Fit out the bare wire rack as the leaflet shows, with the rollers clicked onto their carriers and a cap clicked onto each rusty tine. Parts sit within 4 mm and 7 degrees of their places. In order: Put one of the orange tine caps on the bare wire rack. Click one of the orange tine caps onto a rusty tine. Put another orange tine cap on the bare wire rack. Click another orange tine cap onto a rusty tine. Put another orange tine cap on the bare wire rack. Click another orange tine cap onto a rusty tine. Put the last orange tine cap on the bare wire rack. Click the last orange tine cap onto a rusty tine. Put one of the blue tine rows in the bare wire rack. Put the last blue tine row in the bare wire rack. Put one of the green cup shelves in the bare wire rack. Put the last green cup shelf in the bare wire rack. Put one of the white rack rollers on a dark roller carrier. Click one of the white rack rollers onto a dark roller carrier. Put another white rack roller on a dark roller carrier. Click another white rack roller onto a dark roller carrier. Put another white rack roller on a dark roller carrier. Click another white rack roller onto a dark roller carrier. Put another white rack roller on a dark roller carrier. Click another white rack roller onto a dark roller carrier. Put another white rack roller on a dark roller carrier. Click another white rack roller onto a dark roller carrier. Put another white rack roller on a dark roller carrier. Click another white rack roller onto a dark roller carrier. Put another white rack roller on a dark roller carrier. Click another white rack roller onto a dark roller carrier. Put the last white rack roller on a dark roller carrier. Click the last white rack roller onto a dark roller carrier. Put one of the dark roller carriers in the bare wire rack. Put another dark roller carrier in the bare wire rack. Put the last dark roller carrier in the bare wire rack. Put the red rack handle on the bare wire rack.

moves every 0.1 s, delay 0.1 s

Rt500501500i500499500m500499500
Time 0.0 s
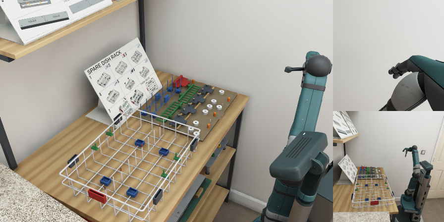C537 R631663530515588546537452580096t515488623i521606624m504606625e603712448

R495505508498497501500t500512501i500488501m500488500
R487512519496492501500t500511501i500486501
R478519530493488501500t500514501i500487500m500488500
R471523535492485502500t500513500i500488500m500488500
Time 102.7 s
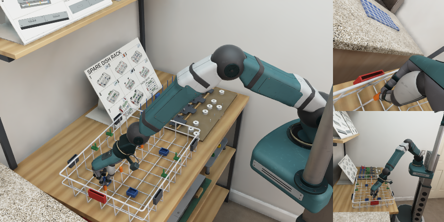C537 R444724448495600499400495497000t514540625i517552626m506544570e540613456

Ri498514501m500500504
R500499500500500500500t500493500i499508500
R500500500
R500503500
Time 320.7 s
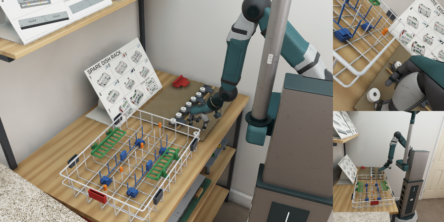C537 R532738541500600500411500546021t515522625i515572626m506544574e572598525

hold
R498507497500499500500
R497514495500498500500
R498518495
R499517498
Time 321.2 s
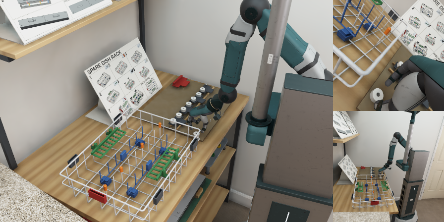C537 R531741540500600500411500545021t515522625i515572626m506544574e570601525

R501511499
hold
hold
R500500500t500505500i500494500
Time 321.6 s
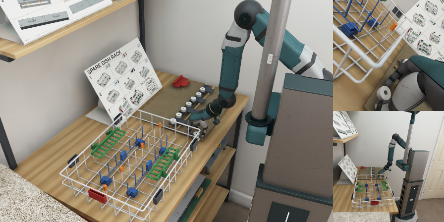C537 R531745540500600500410500545021t515522625i515572626m506544574e567605526

hold
Rt500505500i500494500
Rt500505500i500493500
Rt500505500i500493500
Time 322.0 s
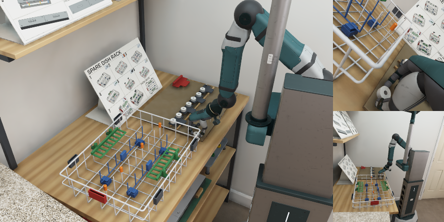C537 R531745540500600500410500545014t515526625i515567626m506544574e567605526

Rt500501500i500497499
Rt500505498i501493497m500500499
Rt501511497i502489496m500500497
Rt501514496i502487496
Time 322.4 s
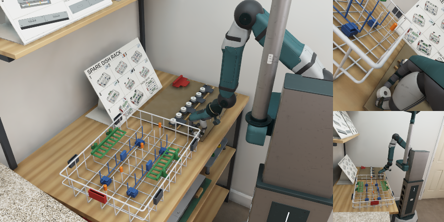C537 R531745540500600500410500545012t515527625i515565626m506544574e567605526

Rt501510498i501492498m500500497
Rt500506499i500495499m500500497
Rm500500497
Rm500500497
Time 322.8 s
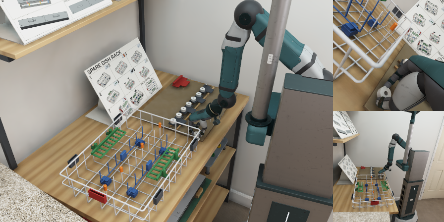C537 R531745540500600500410500545011t515528624i516564625m506544570e567605526

R500498500m500500497
R500488501
R499478505500501500500
R496479521500504500500
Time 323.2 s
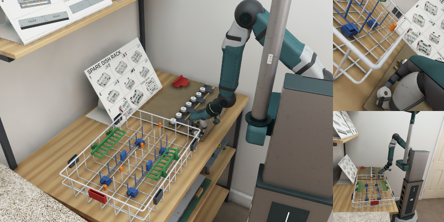C537 R531744540500600500410500545011t515528625i515565625m506544567e568603526

R493487538500507500500
R492494551500510500500
R494496555500511500500
R498496557500511500500t501507498i501493498m500501498
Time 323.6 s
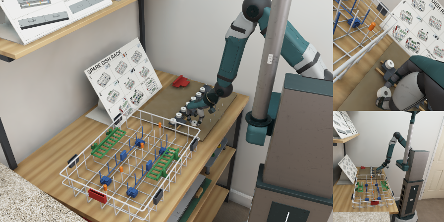C537 R528737553500600500415500553011t515528625i515565625m506544566e574599529

R501496557500510500500t501509498i502491498
R504496558501510500500t501510497i502490497m500501497
R506496557501510500500t501511497i502489497
R509496556501510500500t501512497i501488497
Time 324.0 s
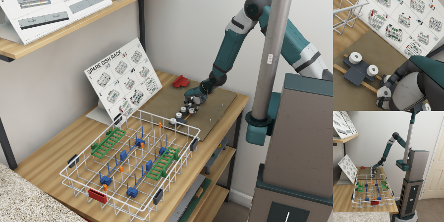C537 R528736576500600500424500565011t515528624i516564625m506545564e578602538

R512496556500510500500t501513496i501487496
R515496556500510500500
R517497555501510500500
R519496554501509500500
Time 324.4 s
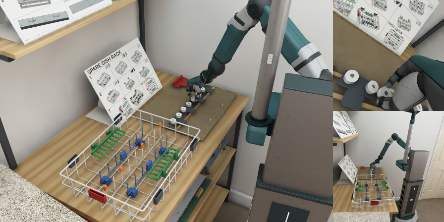C537 R532735598500600499434501575010t515529624i515564625m506545563e583605547

R522496553501509500500
R524496553501509500500
R526497551501509500500
R527497549500509500500
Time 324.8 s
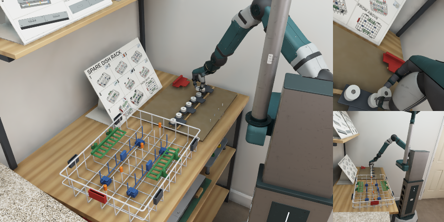C537 R540733620500600500444500583010t515529624i515564625m506545563e588609555

R527499545500508500500t501510497i502490497
R521507534501506500500t501512497i502488497
R515516520501504500500
R508513509t501513497
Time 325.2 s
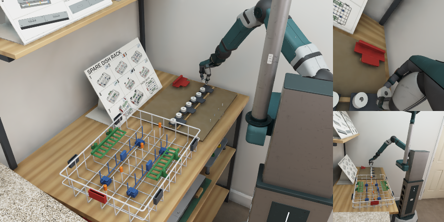C537 R549734637500600499454501589011t515529624i516564625m506545563e593615562

R503505503t500508498i501491497
Rt500505499i500494498
Rm500500501
hold
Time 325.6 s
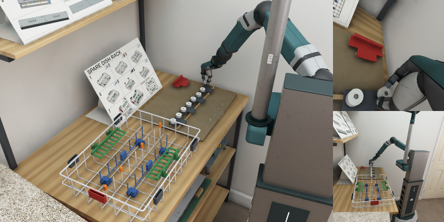C537 R551737640500600500455500589011t515528624i515564625m506545563e594618564

R501501499501500500500i501494499m500499502
R501502498
R501502499
R500501500
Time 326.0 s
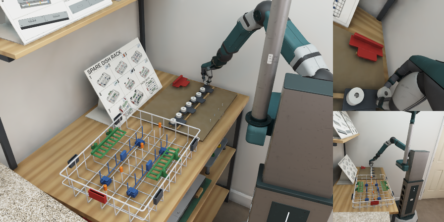C537 R551737639500600501455499589011t515528624i515564626m507544565e594618564

hold
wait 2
R499500500
hold
hold
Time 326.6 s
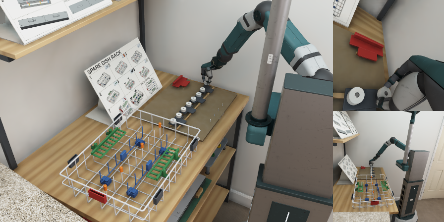C537 R551738639500600501455499589011t515528624i515564626m507544565e594618564

hold
R500501500
R500503500500499499500
R500504500
R500504500
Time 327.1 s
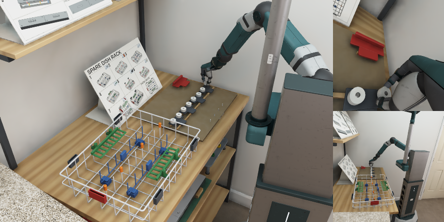C537 R551738639500600501454500589011t515528624i515564626m507544565e593619564

R500504500
R500504500
hold
hold
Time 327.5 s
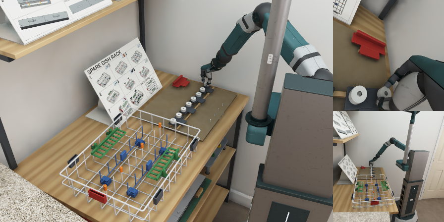C537 R551740639500600501454500589011t515528624i515564626m507544565e593620565

hold
R500501500t500503499i500497499
R500503500t499500500i500499500
R500501500t500498500i500502500
R500497500t500496500i500504500
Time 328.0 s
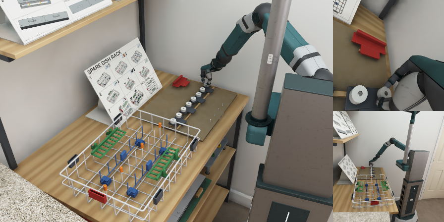C537 R551741639500600500454500589012t515527624i515565626m507544565e593620565

R502493500503500502500i500504500
R503491499505501503500i500504500m500500501
R503493499m500500502
Rm500500506
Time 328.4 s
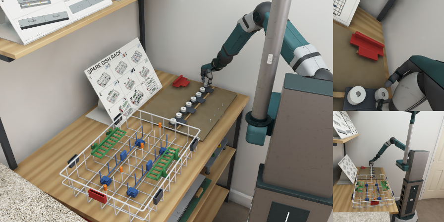C537 R552739639498600504455496589018t515524624i515569626m507544565e594618564

Rm500500506
Rm500500502
Rt501505500i500493499m500500504
Rt501511501i501487500
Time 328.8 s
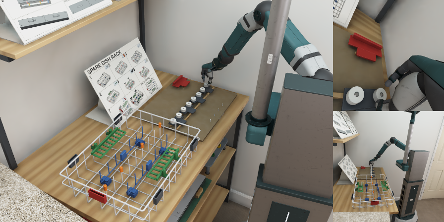C537 R552738640498600505455495589019t515524624i515571626m507544571e594618564

Rt501511500i501488500
Rt500503499i500497499
Rt501515496i502485495m500500498
Rt500504499i501494499m499500500
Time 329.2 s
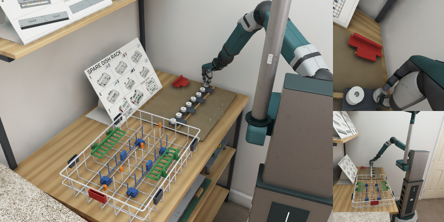C537 R552738640498600505455495589003t516533624i516559625m507544574e594618564

Rt501515495i503484494m500500498
Rt501516494i503484493m500500497
Rt499497501i499504501m500500501
Rt500497501i499504501m500499500
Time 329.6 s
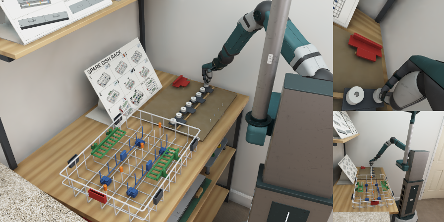C537 R552738640498600505455495589000t515541622i517550623m506544571e594618564

Rt500496501i499505502m500500503
Rt500504499i500498499m500500499
Rt501513495i502488495m500500497
Rt502518493i503483492
Rt502512495i502489495m500500497
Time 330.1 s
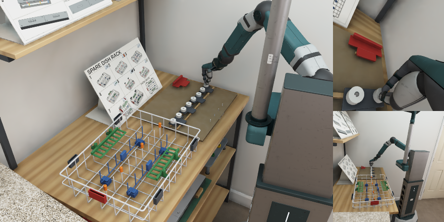C537 R552738640498600505455495589000t515541622i517552623m506544572e594618564

R500501500t501503499i501498499m500500497
R500502500t500496501i499504502m500500497
R500504500m500500497
R500505500m500501498
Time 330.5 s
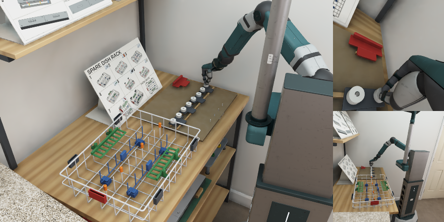C537 R552739640498600505455495589000t515540623i517554624m506544567e594618564

R500507499t501504499i501496498
R501510499t501508497i502491496m500500499
R501512500t501509497m500500498
R501513500t501511496i501490496
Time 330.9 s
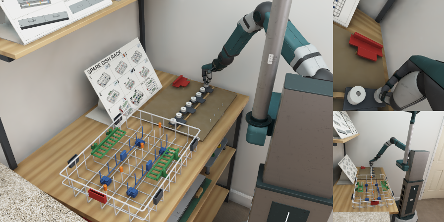C537 R552739639497600505455494589000t515540622i517551623m506544566e593619565

Rt501512496i501490496
Rt502512496i502489495
R501508500t502514495i502488494
R501503500t502515495i502487494
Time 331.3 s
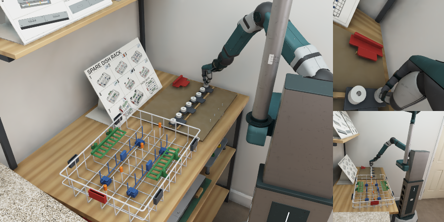C537 R552739639497600505455494589000t515541622i517551623m506544564e593619565

R501500501t502515494i503486493
R501497501t502514495i502487494m500500499
R501496500t500495502i499506502m500499510
hold
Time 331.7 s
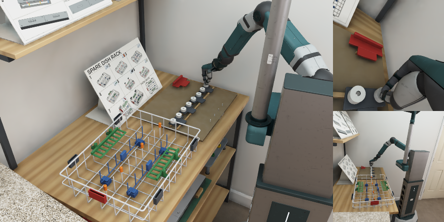C537 R552739640498600505455495589000t515542622i517551623m506544564e594618564

hold
hold
R500501502498500499500t500493500i499507500
R499501503496500498500t500485500i499515500
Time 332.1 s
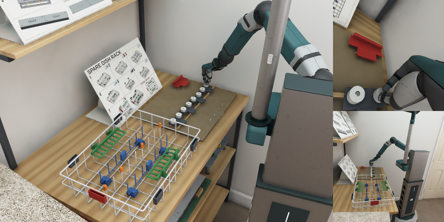C537 R552738639498600505455495589000t515537624i516557625m506543574e594618564

R499500502496500498500
hold
hold
R501500500
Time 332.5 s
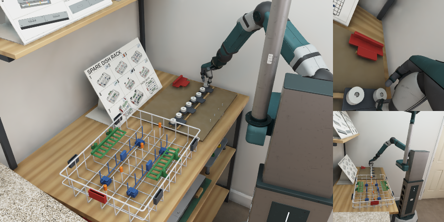C537 R552738640500600500455500589019t515523624i515571625m506544574e594619565

hold
R500501500
R500502500
R500503500
R500505500
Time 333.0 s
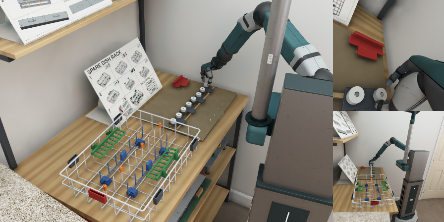C537 R552739640500600500455500589020t515523624i515572625m506544574e594619565

R500506500
R500506500
R500505500
hold
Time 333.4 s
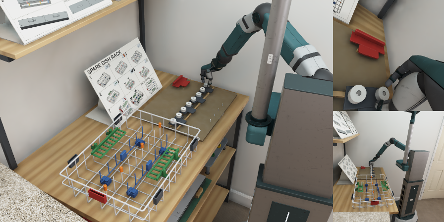C537 R552741640500600500455500589020t515523624i515572625m506544574e593621565

hold
hold
Rt500505500i500495500
hold
Ri500495500
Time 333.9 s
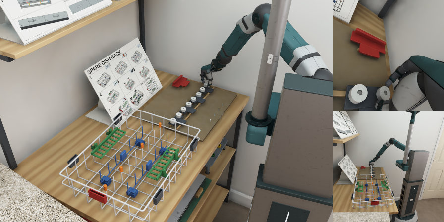C537 R552742640500600501455500589018t515523624i515571625m506544574e593621566

Rt500504500i500495500
Ri500495500
Rt500502499i500497499
Rt501505499i501494498m500500498
Rt501510497i501491497m500500497
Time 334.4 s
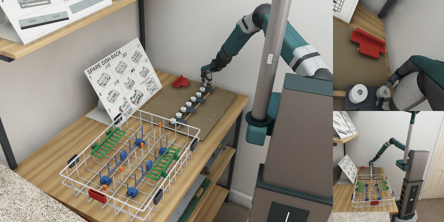C537 R552742640500600501455500589012t515527624i515566626m506544574e593621566

Rm500500497
Rt501510498i501491498m500500497
Rm500500497
Rm500500497
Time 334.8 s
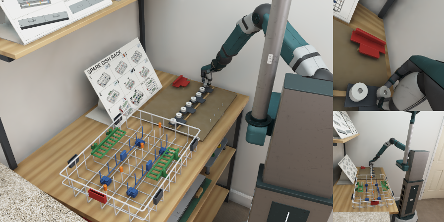C537 R552742640500600501455500589011t515528624i515565625m507544571e593621566

R501499500m500500497
R501496500
R500494500m500500497
R500494500
